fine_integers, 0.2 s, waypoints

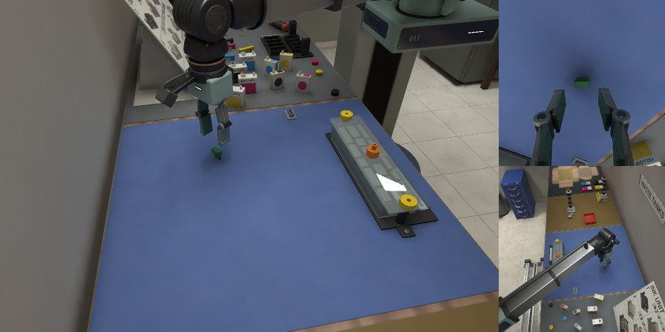R 521 -713 70, 0 0 -100, -80 -60 0, 40. Base. Camera 1093 -734 480, -74 11 -66, 17 98 -2
52134,-71341,6983,28073,-14088,22,4039,0,0,0

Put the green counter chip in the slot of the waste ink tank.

52165,-71383,5780,28224,-13781,24,4039,3,1,0
